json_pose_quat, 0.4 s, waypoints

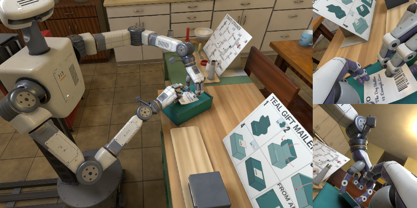R 608 120 126, 64 58 -50, 37 34 87, 45, tips 15 17 124, 23 77 125, 6 77 125, -10 40 66, -21 39 60. L 673 172 103, -7 -7 -100, -71 71 0, 41, tips 13 -19 125, 23 -74 125, 6 -74 125, -10 -40 67, -21 -39 60. Base. Camera 621 -670 763, -12 74 -66, 99 13 -4
{"right": {"position": [0.608, 0.120, 0.126], "rotation": [0.202, 0.347, 0.794, 0.457], "gripper": 0.045, "thumb": [0.015, 0.017, 0.124], "index": [0.023, 0.077, 0.125], "middle": [0.006, 0.077, 0.125], "ring": [-0.010, 0.040, 0.066], "little": [-0.021, 0.039, 0.060]}, "left": {"position": [0.673, 0.172, 0.103], "rotation": [0.046, 0.381, -0.923, 0.018], "gripper": 0.041, "thumb": [0.013, -0.019, 0.125], "index": [0.023, -0.074, 0.125], "middle": [0.006, -0.074, 0.125], "ring": [-0.010, -0.040, 0.067], "little": [-0.021, -0.039, 0.060]}, "base": [0.000, 0.000, 0.000]}

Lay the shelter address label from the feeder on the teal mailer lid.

{"right": {"position": [0.607, 0.119, 0.124], "gripper": 0.046, "thumb": [0.016, 0.016, 0.125], "little": [-0.022, 0.040, 0.060]}, "left": {"position": [0.668, 0.166, 0.089], "thumb": [0.015, -0.020, 0.125], "middle": [0.006, -0.075, 0.125]}}
